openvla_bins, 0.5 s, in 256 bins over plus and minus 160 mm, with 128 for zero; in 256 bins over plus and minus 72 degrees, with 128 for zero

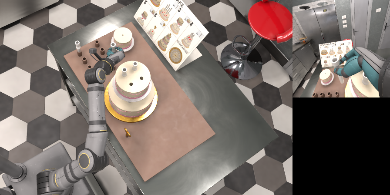R -136 -208 1377, -24 -52 82, 97 -19 16, 6, tips 13 24 104, 14 49 106, 6 37 53. Base. Camera 1570, 8 -38 -92

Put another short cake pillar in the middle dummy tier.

191 149 69 128 128 128 0 128 128 128 128 128 128 128 128 127 128 128 128
